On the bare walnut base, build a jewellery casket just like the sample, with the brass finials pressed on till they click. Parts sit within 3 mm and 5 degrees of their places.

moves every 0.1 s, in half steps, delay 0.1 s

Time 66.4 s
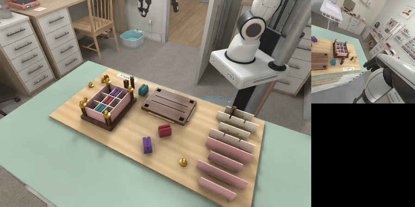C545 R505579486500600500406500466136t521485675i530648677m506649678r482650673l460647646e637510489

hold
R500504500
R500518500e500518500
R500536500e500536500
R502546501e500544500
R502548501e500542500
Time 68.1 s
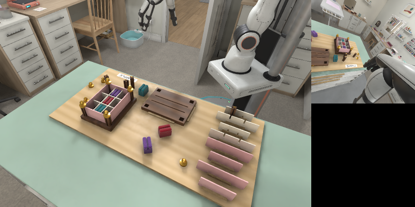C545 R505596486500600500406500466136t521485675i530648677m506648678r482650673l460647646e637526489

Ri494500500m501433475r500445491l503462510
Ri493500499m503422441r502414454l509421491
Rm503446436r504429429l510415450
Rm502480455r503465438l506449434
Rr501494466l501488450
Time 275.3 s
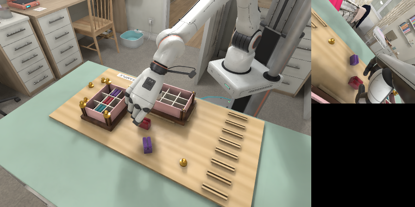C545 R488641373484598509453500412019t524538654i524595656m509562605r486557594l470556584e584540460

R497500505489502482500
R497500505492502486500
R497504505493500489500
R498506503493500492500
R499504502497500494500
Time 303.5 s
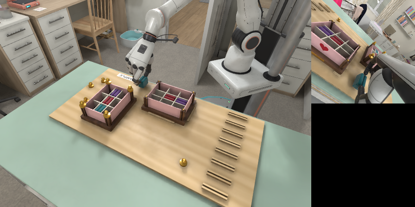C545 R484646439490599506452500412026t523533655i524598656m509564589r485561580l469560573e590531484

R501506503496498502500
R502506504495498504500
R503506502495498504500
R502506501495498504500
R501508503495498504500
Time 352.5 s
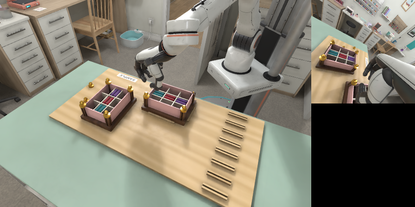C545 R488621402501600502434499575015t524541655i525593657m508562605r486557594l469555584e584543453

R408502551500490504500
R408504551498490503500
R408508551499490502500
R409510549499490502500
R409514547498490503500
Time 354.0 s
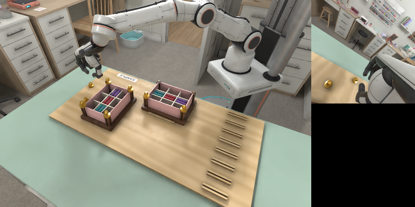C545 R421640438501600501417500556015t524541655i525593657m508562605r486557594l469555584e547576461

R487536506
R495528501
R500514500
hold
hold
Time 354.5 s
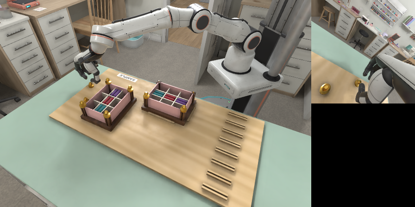C545 R418648439500600500417500556015t524541655i525593657m508562605r486557594l469555584e546578462

hold
hold
R502508501
R503520499
R503526499
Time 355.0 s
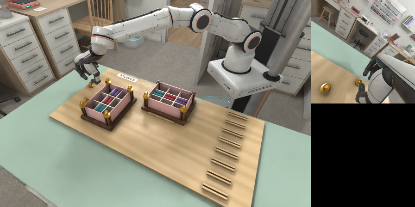C545 R418650439500600500417499556015t524541655i525593657m508562605r486557594l469555584e546578462

R502524501502500501500
R503518502
R502514501500500500500
hold
hold
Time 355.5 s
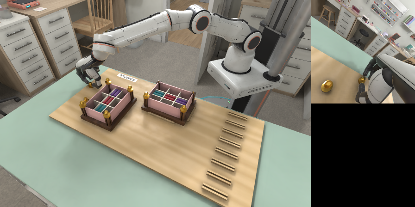C545 R418655439500600501417499556015t524541655i525593657m508562605r486557594l469555584e545579461

hold
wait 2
Rt500505500i500495500
hold
Ri500495500
Rt500502500i501495500
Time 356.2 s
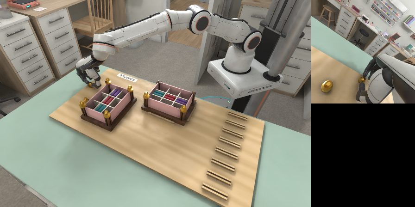C545 R418655439499600501417499556008t524545655i525589657m508562605r486557594l469555584e545579461

Ri501495500
Rt500502500i501494500
Rt500503500i500494500
Rt500504500i500494500
Rt500501499i500498498
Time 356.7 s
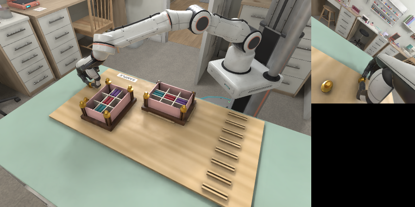C545 R418655439499600501417499556004t524547655i525583658m508562605r486557594l469555584e545579461

Rt501505497i501494496m500500497r500501497l501501497
Rt501509495i502490494m501500495r500500496l501501496
Rt502510495r500500496
Rt501511496i502489495m500500495r500500496l501501496
Rm500500496r500500496
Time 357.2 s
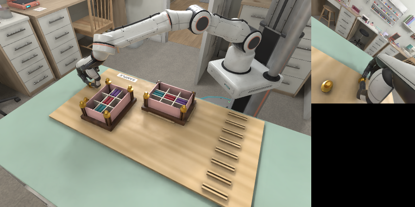C545 R418655439500600501417499556002t525548654i526582656m509562600r486557589l470556580e545579461

Rm500500496r500501496l501501497
Rm500500496r500501496l500501497
Rm500500496r500501496l500501497
R503488502m500500496r500501496l500501497
R503472502m500501496r500501496l500501497
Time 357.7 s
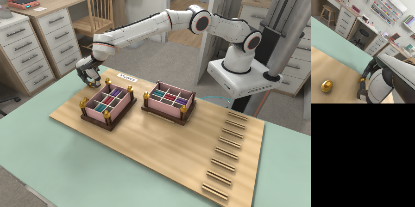C545 R418654439500600501417499556002t524548654i526581656m509562593r486558583l469558575e545579461

R509452501500502500500
R520440498500506500500m500502498r499502498l500501498
R538432494500510500500
R560432493501518498500
R577438491501524498500
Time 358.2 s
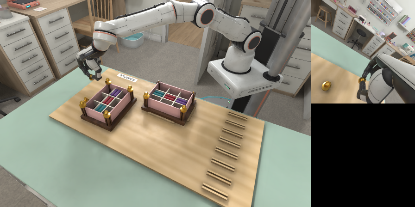C545 R426639438499600501422499562003t524548654i526581657m509564590r485560580l469560572e551569461

R587450490501526498500
R593460487501528498500
R598470487501530498500
R600478486502530497500
R600482486502530497500
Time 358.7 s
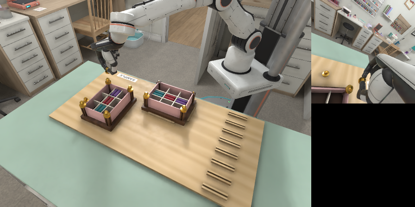C545 R450628434498600500441498581003t524548654i526581656m509564590r485560580l469560572e566552460

R599486488500532496500
R601492489500532496500
R604496488501532494500
R602500487503532495500
R600504486502532497500
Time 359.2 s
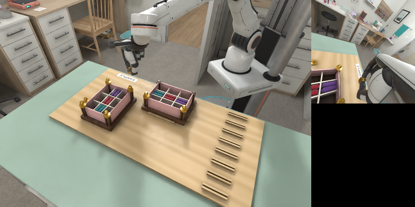C545 R477626430498600501467499594003t524548654i526581656m509564590r485560580l469560572e577544459

R597508489500530496500
R591510490500528496500
R579514490500524496500
R565518491500520496500
R554522494500518496500
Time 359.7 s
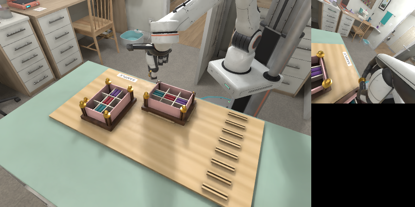C545 R499629426498600501490499600003t524548654i526581656m509564590r485560580l469560572e585540459

R536522498502514497500
R521522500
R509518501
hold
R502500504498500499500
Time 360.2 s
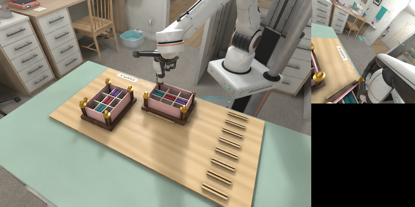C545 R504634425500600502496498600003t524548654i526581656m509564590r485560580l469560572e585540457

hold
hold
Rt502511496m500500499r500501499l501499503
hold
hold
Rl501500503
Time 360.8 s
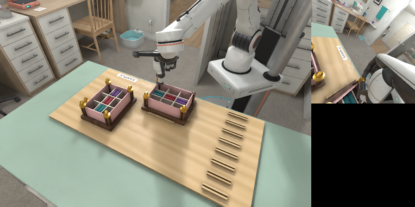C545 R505634425500600501496499600003t524548654i526582657m509564589r486561580l469559574e585540458

hold
Rl501499503
hold
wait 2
R502500504498500499500
R501502505
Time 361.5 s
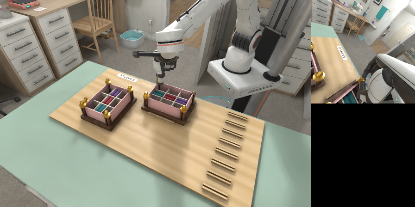C545 R505635425500600501496499600003t524548654i526582657m509564589r486561580l469558577e585540458

R502502508497500501500
R503502506
R504502505
R502502504
R501504503
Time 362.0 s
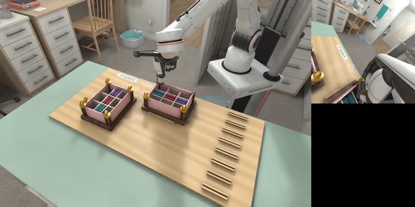C545 R505636426500600500496500600003t524548654i526582657m509564589r486561580l469558577e585540459

R502504501
R502502501
hold
hold
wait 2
R501506503
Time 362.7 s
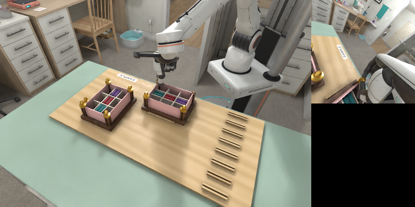C545 R505636426500600500496500600003t524548654i526582657m509564589r486561580l469558577e585540458

R501514503
R502518501
R502522501t502508497l501499501
R502524501
R502526501l501499501
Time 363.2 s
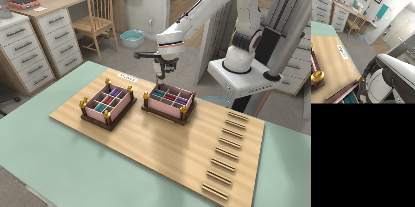C545 R505637426499600500497500600003t524548653i526581655m509564589r486561580l469557578e585540458

R502526501l501499501
R502524501
R502516501t501506499i501494498l501499501
R502508501
R502500501
R502494501l501499501
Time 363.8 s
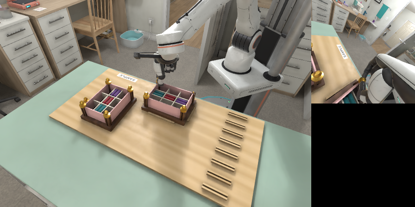C545 R505637426500600500496500600004t524547653i526581655m509564589r486561579l469555579e585540458

R502490501
R501488503l501499501
R498490503l501499501
R497492505t501506499
Rl502499501
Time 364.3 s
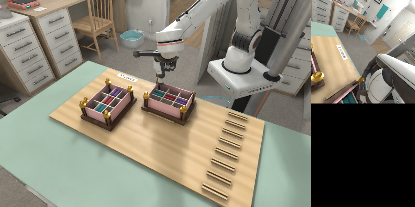C545 R504635427500600500496500600004t524547653i526581655m509564589r486561579l470554580e585540459

Rl502499502
hold
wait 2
R502502501
R504504500
R504506500
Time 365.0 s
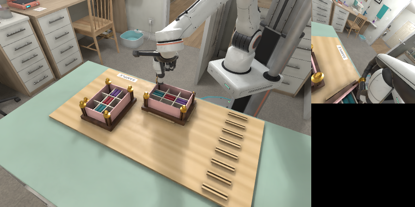C545 R505636426500600500496500600004t524547654i526581655m509564589r486561579l471553582e585540458

R503506502
hold
R501500503
hold
hold
